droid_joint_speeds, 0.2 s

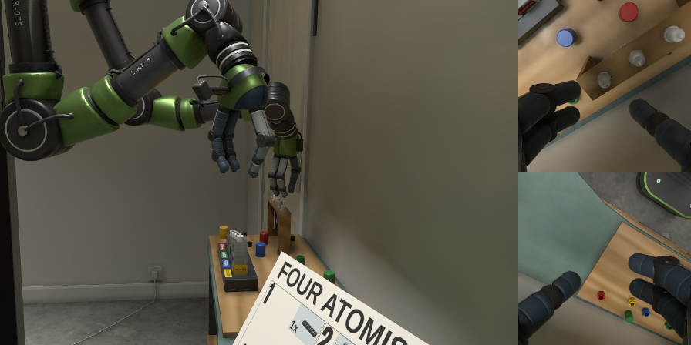R joints 12 -4 132 -26 -96 -147, 421 -340 1138, 0 0 -100, -57 82 0, 38, tips 0 -28 145, 12 27 147, -12 27 147. L joints -18 17 82 -37 -83 -113, 595 119 1005, 0 0 -100, 65 76 0, 39, tips 0 28 145, 12 -27 146, -12 -27 147. Torso joints 816. Base. Camera 330 -1088 1251, 16 97 -16, 99 -15 3

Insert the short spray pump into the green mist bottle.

[0.00, 0.00, 0.00, 0.00, 0.00, 0.00, 0.70, 0.000, 0.000, 0.000, 0.000, 0.000, 0.000, 0.000, 0.000, 0.000, 0.00, 0.01, -0.02, 0.00, 0.01, 0.01, 0.69, 0.000, 0.000, 0.000, 0.000, 0.000, 0.000, 0.000, 0.000, 0.000, 0.000, 0.000, 0.000, 0.00]
